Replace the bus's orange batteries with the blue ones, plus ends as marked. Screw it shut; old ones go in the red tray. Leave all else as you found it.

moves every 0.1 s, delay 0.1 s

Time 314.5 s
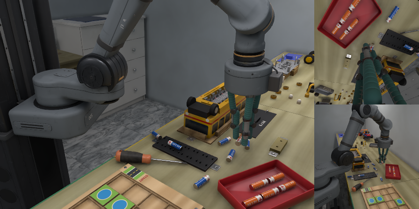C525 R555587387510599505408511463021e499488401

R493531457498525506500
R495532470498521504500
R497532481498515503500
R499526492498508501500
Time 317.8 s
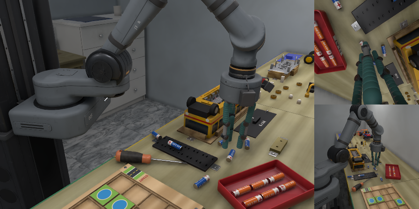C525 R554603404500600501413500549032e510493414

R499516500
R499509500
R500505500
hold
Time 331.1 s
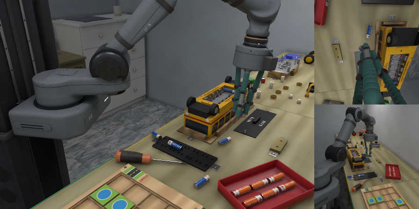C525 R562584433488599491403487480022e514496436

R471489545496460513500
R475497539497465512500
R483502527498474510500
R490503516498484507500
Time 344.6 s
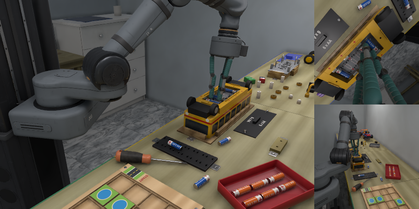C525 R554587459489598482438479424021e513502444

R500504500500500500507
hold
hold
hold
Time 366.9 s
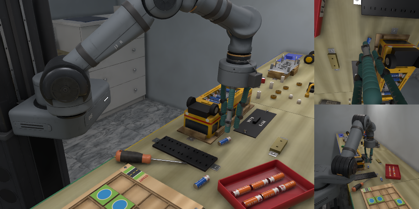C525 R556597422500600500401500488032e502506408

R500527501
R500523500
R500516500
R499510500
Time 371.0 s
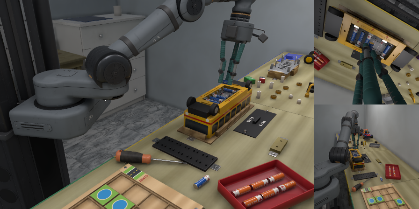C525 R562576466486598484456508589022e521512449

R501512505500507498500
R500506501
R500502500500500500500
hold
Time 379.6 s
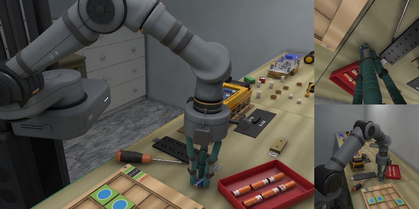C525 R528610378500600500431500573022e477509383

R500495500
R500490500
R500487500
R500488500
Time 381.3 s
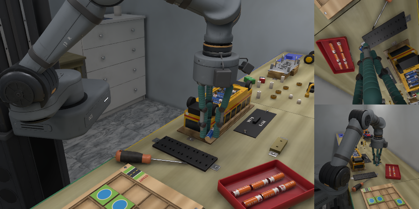C525 R535582395500600499409500541022e478497391

R523487560500473500500e528505531
R523490561500474500500e528508534
R523491561500474500500e530509536
R524493561500474500500e530510538
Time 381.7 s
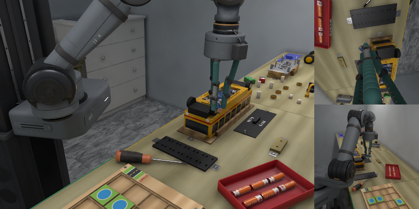C525 R545575420499600498400499503022e490499405

R524495561500474500500
R524497561501473499500
R523499561501473499500
R522502559501472499500
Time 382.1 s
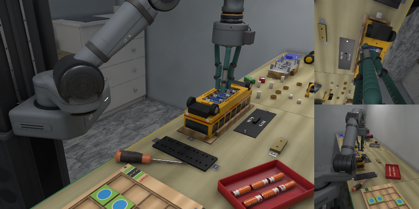C525 R557573450499600498409499459022e507504427

R521507555501472499500
R517512544501475499500
R512515532501480499500
R507515517501488499500
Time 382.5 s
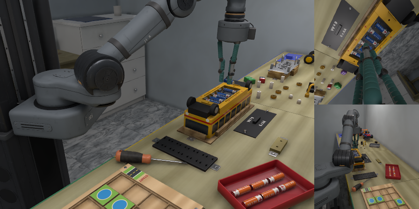C525 R565577471500600498431499428022e515510443

R503512506501494499500
R501507501
hold
hold
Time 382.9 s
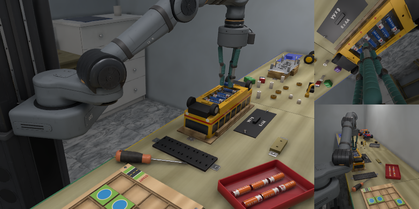C525 R566581474501600499437500422022e516512444

hold
R500503500
R500507500
R500511500
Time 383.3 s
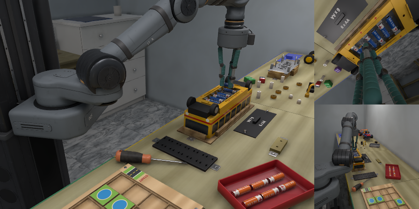C525 R566582474501600499437500422022e516512443

R499513500e500508498
R499512499e500510497
R500509499e500506498
R500506500
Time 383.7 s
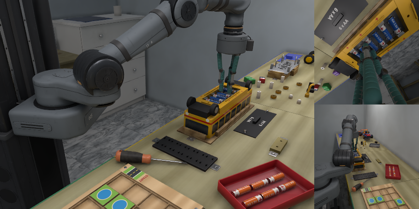C525 R566587474501600499437500422022e516516443

R500506500500500501510
R500505500500500501506
hold
hold
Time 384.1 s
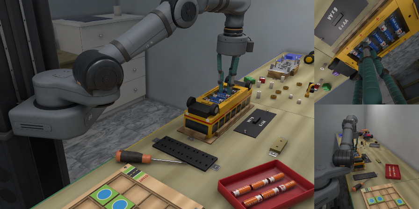C525 R566587474501600500437500422027e516516443

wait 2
R500500500
R500497500
R501493501
R501490501500500500472
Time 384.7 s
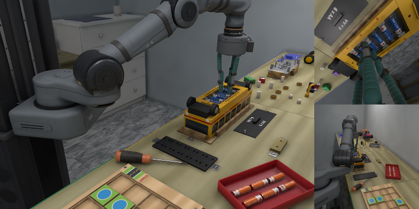C525 R566587474500600500437500422028e516516443

R502493502
R502497502
R501499502
R501500501
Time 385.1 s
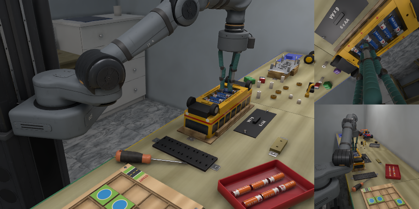C525 R566584475500600500437500422012e517515444

R501504500
R500508500
R500508500
R499506500
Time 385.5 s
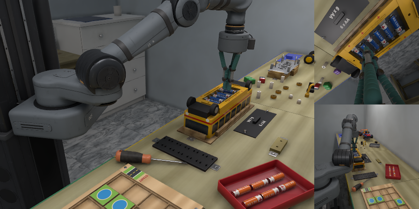C525 R567586475501600500437500422002e517516444

R500507500
R500508501500500501500
R500508501
R500507500
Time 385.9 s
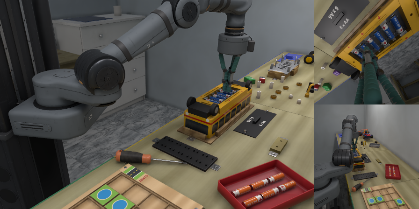C525 R567587475500600500437500422002e517516444

R499506500
hold
hold
R499503500
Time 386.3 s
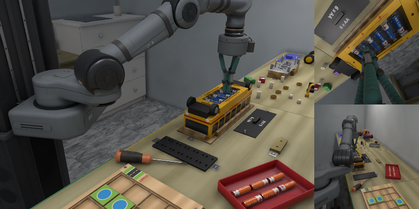C525 R567588475501600500437500422002e517516444

R499499500
R499489500
R500478500
R501472500
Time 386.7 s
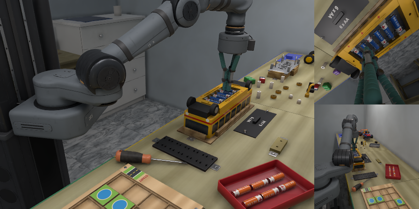C525 R567585475500600500437500422002e517515444

R500473500
R500479500
R500486500
R500493500
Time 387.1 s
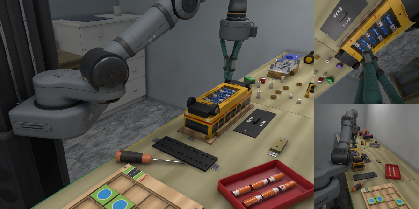C525 R567574475500600500437500422002e517510446

hold
hold
hold
B501503497
B506511490
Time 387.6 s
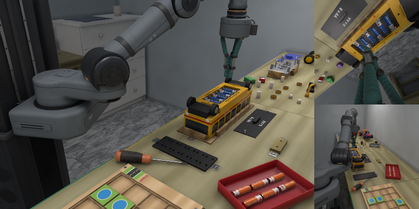C525 R567573475500600500437500422002e517510446

B513522480
B519534469
B523544460
B526551454
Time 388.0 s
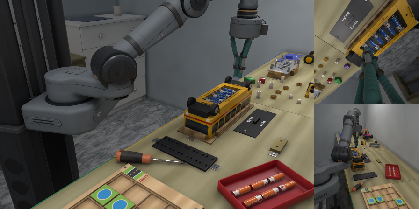C525 R580573473500600500430500428002e528510449

B526556450
B524558449
B522558451
B517553455
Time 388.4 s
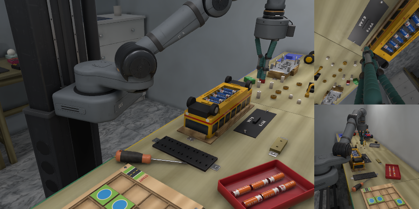C525 R598573471500600500422500438002e541510452

B513546461
B509535470
B506524480
B503511490
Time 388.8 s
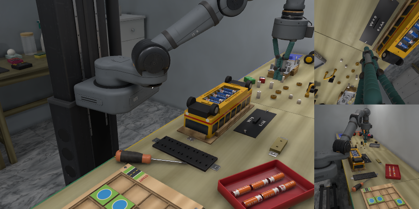C525 R610573468500600500415499447002e553510457

hold
hold
hold
hold
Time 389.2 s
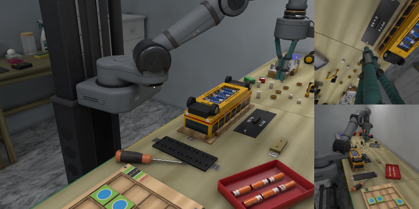C525 R611573467500600500415500448002e554510457

hold
hold
R499504503500502501517
R499510506499505502500
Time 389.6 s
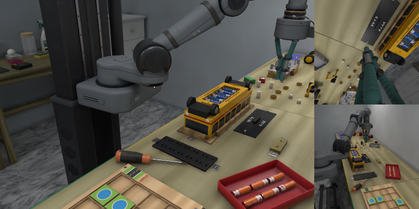C525 R611573468500600500415500448002e555510457

R499520511499509503500
R499530515498511504500
R499541517498512504500
R499548516498512503500
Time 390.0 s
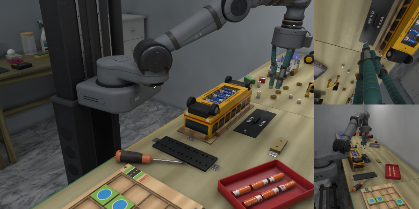C525 R611583473494600498409494460019e557514460

R499547511499510503500
R499541507499507502500
R500529504e501519501
R500518502500502500500e500514499
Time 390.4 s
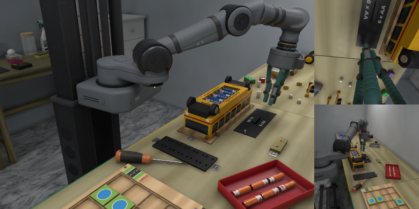C525 R610603478489599497405489472019e561525464

R500508500
hold
hold
hold
hold
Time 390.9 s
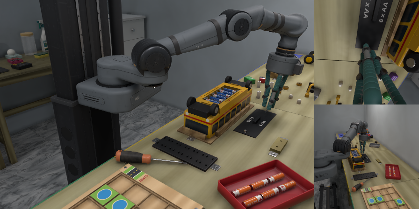C525 R610606478490599497404489474019e562529464

hold
R501501500
R502502499
R503503499
R503504499
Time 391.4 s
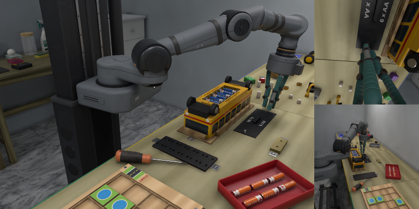C525 R611606478490599497404489474019e562529464

R502505500
R501505500
R501505500
R500505500
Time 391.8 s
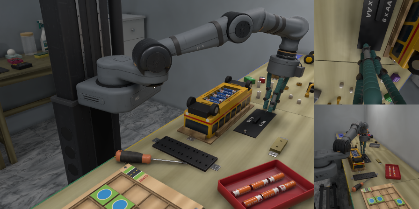C525 R612609477490599497404489474019e563531464

R500504500
hold
R500501500
hold
hold
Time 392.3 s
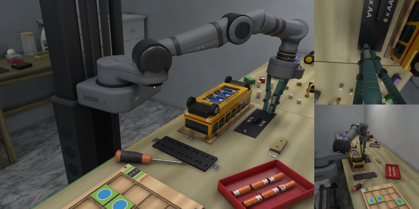C525 R612610478490599497404489474019e563532464

hold
R500500500500500500491
hold
hold
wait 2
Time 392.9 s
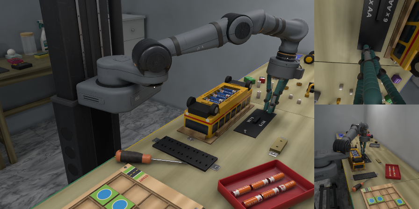C525 R612610478490599497404489474012e563532464

hold
R500499500
R500498500
R500497500500499499500
R500496500501498498500
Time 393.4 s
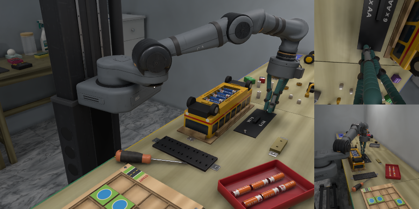C525 R612609478490599497404490473012e563531464

R499496500504495495500
R498496499507492491500
R497496499510488487500
R497496500512485484500
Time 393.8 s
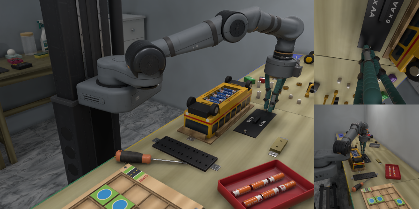C525 R611608477500600503407501464012e557529460

R497497501512485483500
R497497500512485483500
R497498500513484484500
R497499499513484484500e466511476
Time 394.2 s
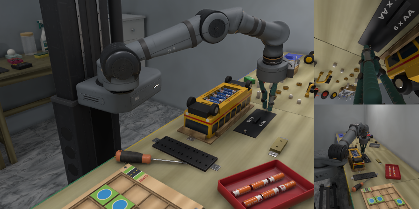C525 R610606478523594525423534445012e536528446

R497500498513484483500
R497500499513484483500
R497501498512484484500
R498502498511486485500
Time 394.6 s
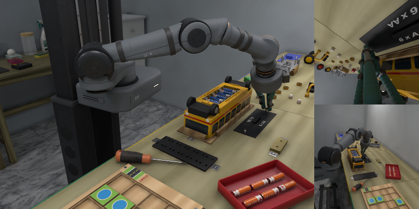C525 R608606477536581547448559438012e524535437

R499501498509489488500
R499500499507493492500
R500500500504496496500
hold
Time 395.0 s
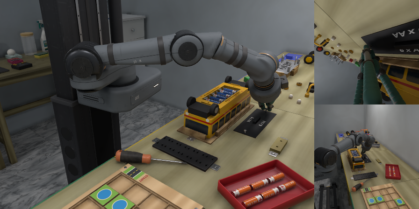C525 R608606477540571559464571439012e521541433

hold
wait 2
R500501499
hold
R499502499
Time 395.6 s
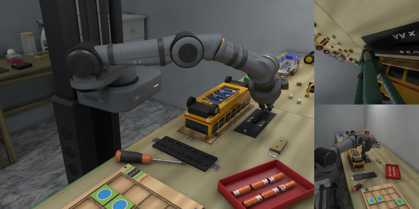C525 R608607476540570559464571439012e521541433

R499502500
R500503500
R500503500
hold
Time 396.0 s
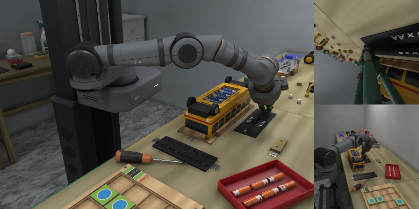C525 R608608476540570559464571439012e521542433

R500501500
hold
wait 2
R500501500500500500505
hold
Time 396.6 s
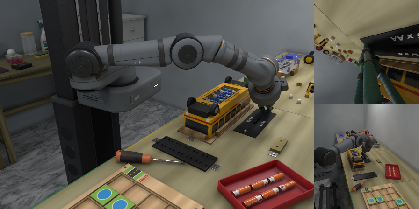C525 R608608476540570559464571439012e521542433

hold
hold
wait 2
R500500500
R500499500
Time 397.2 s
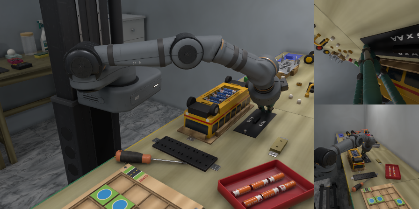C525 R608608476540570559464571439016e521542433

R501496500
R500492501
R500491501
R500493500
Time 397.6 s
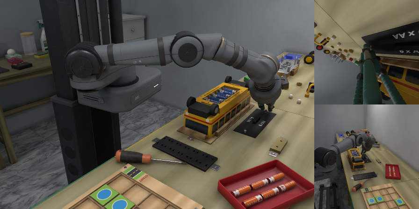C525 R608606476540570559464571439017e521541433

R500496500
hold
R500500500
hold
hold
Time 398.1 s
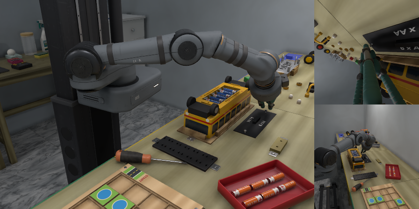C525 R608604476540570559464571439017e521540433

R500498500499499500500
R499496499498497499500
R498495497494491498500
R496494494489484497513
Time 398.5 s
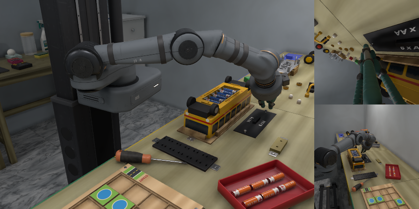C525 R608603476539571559466570438017e521539432

R493495489483474496500
R489497484478467495500
R486499480475462495500
R483500478474460496500e519483509
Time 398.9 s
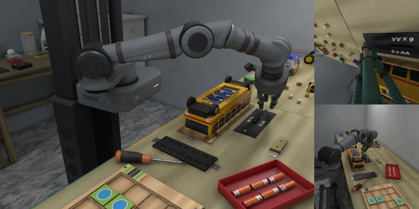C525 R604601470522584549502550414030e530531432

R482501476473459497500
R482501476473460498500
R484501479475463500500
R487502483478469501500
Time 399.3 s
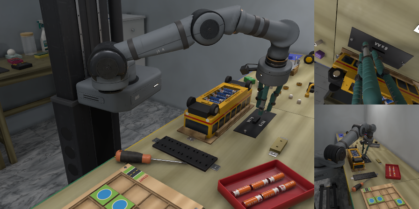C525 R597602462506597525550519415030e534525437

R491502489483478501500
R494502494489486501500
R497501497494493501500
hold
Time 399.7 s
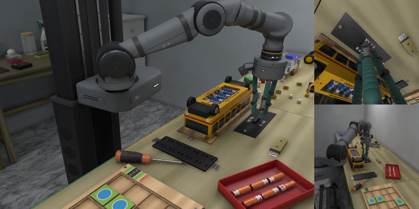C525 R593602456501600502576500435030e536521443

hold
hold
R500504501
R500509501
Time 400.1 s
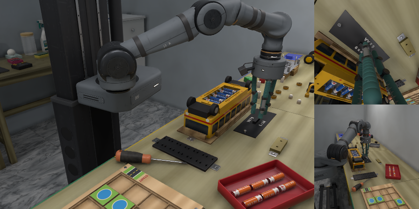C525 R593603456500600500577500436030e536521444

R500514501e501511501
R499515501e501512501
R499512501500499500500
R500507500
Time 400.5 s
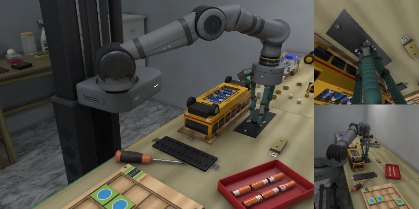C525 R593609457500600500577500437030e536525445

R500503500
hold
hold
R500500500500500500470
hold
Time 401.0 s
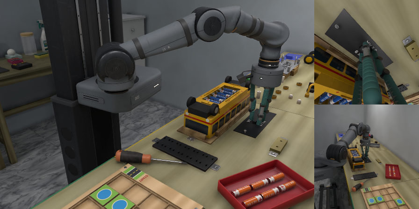C525 R593609457500600500578500437030e536525444

hold
hold
hold
hold
